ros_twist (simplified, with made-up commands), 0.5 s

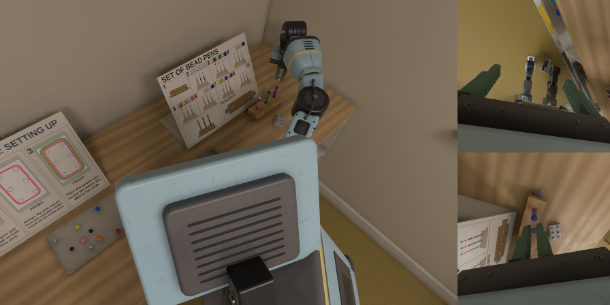R -13 -855 937, 1 0 -100, -97 23 -1, 11. L 340 135 1044, 0 0 -100, 0 -100 0, 110. Base. Camera 217 66 1741, -4 -55 -83, -100 -5 8

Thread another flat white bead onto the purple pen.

right_twist: {linear: {x: -0.003, y: -0.002, z: -0.076}, angular: {x: 0.00, y: 0.00, z: 0.00}}
right_gripper: {position: 0.000}
left_twist: {linear: {x: 0.000, y: 0.000, z: 0.000}, angular: {x: 0.00, y: 0.00, z: 0.00}}
left_gripper: {position: 0.110}
cmd_vel: {linear: {x: 0.000, y: 0.000}, angular: {z: 0.000}}
